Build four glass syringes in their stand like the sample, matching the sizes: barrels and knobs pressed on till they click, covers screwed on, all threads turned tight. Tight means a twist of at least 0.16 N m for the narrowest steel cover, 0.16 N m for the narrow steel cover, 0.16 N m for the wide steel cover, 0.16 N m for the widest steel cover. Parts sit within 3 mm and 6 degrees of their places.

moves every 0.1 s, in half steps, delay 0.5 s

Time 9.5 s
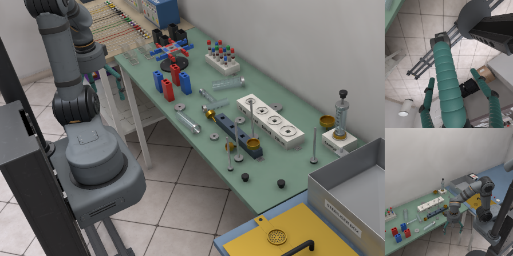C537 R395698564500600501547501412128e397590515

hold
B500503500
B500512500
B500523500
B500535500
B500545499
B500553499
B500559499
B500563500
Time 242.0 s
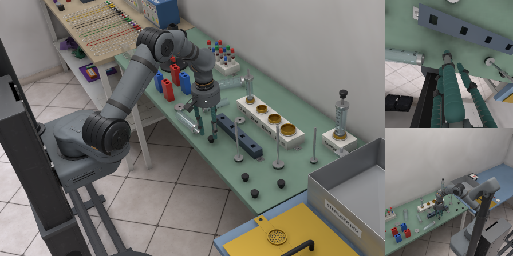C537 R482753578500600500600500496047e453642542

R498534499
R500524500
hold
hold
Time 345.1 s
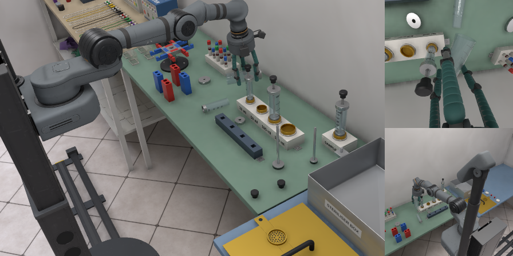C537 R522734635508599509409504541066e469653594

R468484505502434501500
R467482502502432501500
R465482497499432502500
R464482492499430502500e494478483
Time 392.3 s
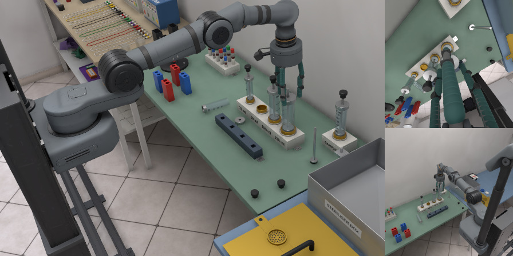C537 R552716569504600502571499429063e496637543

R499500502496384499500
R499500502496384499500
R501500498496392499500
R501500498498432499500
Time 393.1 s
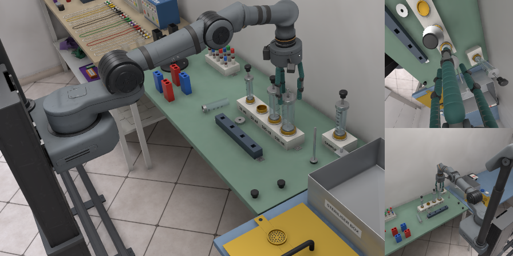C537 R551716569504600501557497582063e496637543

hold
hold
hold
hold
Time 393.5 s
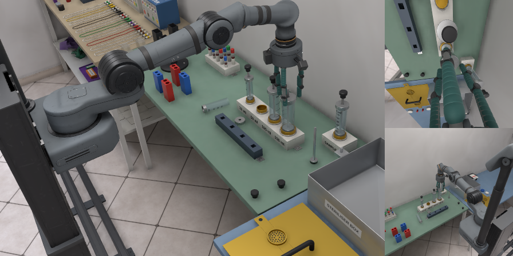C537 R552716569503600502539497592063e496637543

hold
hold
R500500500500500500490
R500502500500508500500
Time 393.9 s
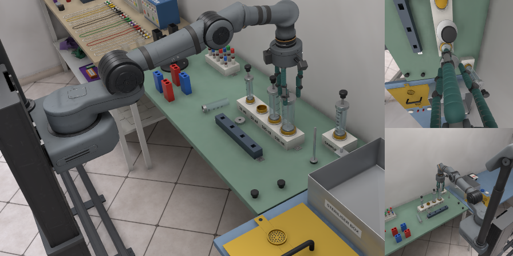C537 R552716569503600502539497592053e496637543

R502502501502548501500
R502504501502592501500
R501506503504612501500
R501506503504616500500e502502494
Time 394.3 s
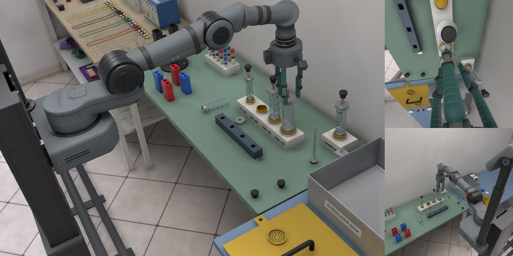C537 R552716569503600502540497592053e496637543

R502504501506618500500
R502504501508618501500
R503504503508616501500
R502506507506616500500
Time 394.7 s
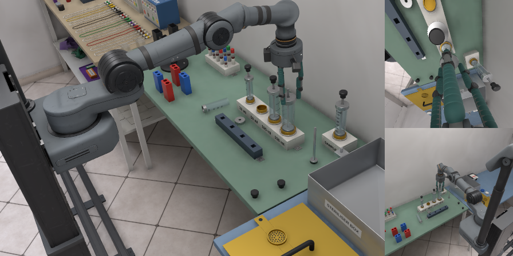C537 R552716569504600501576497565052e496638544

R504506506506616500500
R504506506509616499500
R505504504509616499500
R507504505507618498500
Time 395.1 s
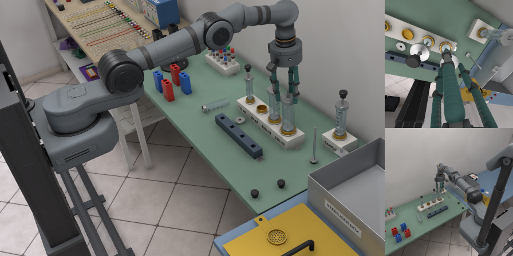C537 R552716568504600500598496483052e496638543

R506504507507618498500e504502495
R506504507507616498500e504496495
R507504503507616498500
R507504503505618498500
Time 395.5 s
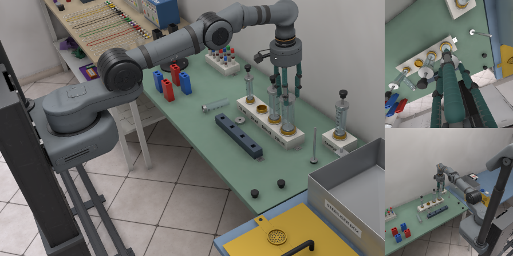C537 R551716568503600500551498414052e495637544

R507504505504618500500
R507504503504616500500
R506504502504616500500
R503504503504616500500
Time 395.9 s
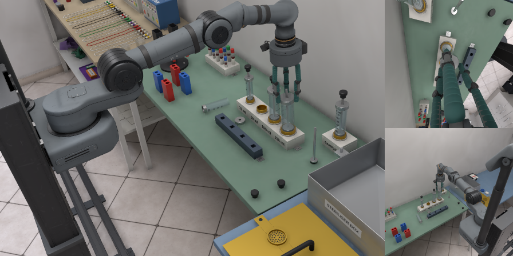C537 R551716568503600500477501403052e495637544

R503504503503618499500
R505504504504616500500e496506505
R505504504504616500500
R505504504504616500500
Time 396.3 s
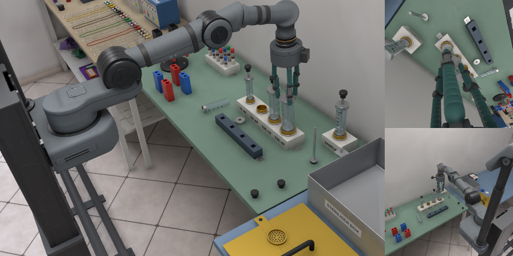C537 R551716568503600501410503456052e495638545

R505504504504616500500
R505504504505610498500
R505504504505568498500
hold
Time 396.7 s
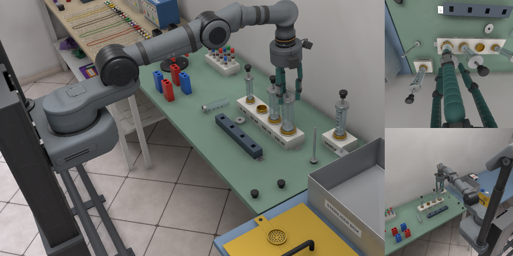C537 R551716568503600501414502550052e494639547

R507504503503504499500
hold
hold
R505504504501498498511
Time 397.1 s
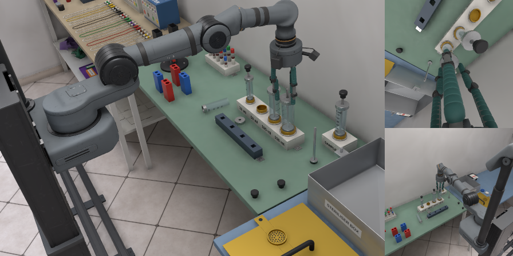C537 R551716568503600500470500595052e494642548

hold
hold
hold
R502498501501492498500
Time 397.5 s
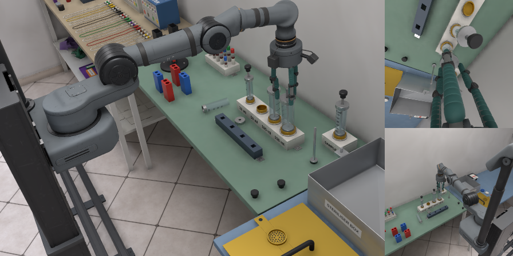C537 R551716568503600501482499598052e494643547

R500498500499452497500
R500498500498408499500
R500498500496386499500
R501500496496384499500
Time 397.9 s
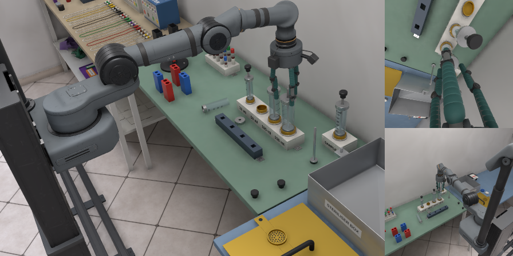C537 R552717569503600501481499598063e494643547

R500500500496384499500
R499500502496382499500
R500500500496382499500
R501500498498382499500
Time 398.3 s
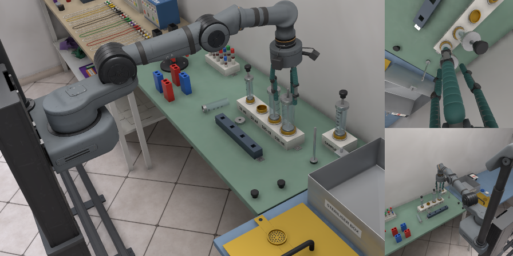C537 R552716569504600502448500586063e494641548

R500498500498384499500
R500500500496384499500
R500500500496384499500
R500500500496384500500
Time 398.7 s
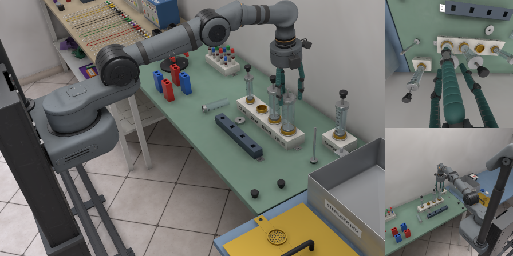C537 R552716569504600501400504504063e494635546

R500500500496384499500
R500502500496382499500
R500500500496384499500
R500500500496384500500
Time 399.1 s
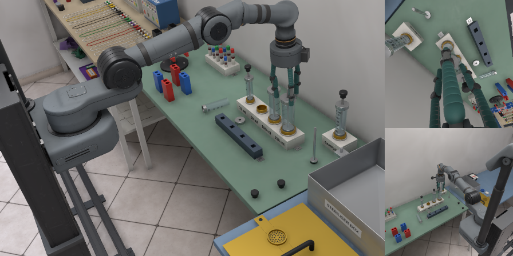C537 R552716569504600502426504433063e495634545

R500500500496384500500
R500500500496384499500
R498500499496384499500
R498500499496382500500
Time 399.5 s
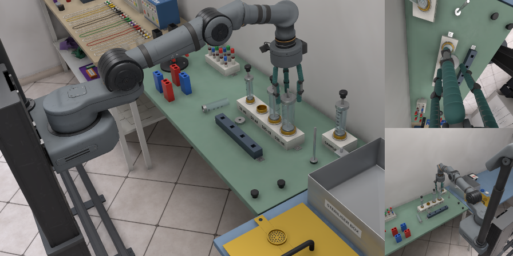C537 R552716569504600501504501400063e495635543

R500500500496382500500
R501500503496382499500
R500500500496382499500
R499500497496384499500
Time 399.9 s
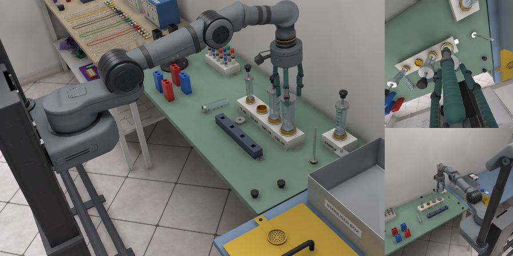C537 R552716569504600501579498439063e496636543

R500500500496382499500
R499500502496390500500
R500500500497432501500
R500500500500476500500
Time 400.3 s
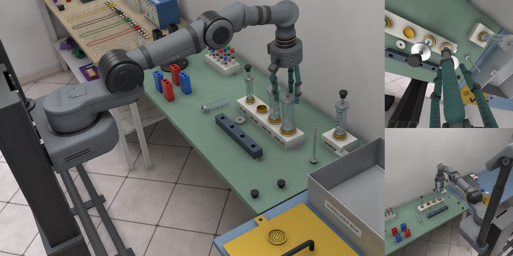C537 R552716569504600502597496522063e496637543

R501500498
hold
R500500500500502500483
hold
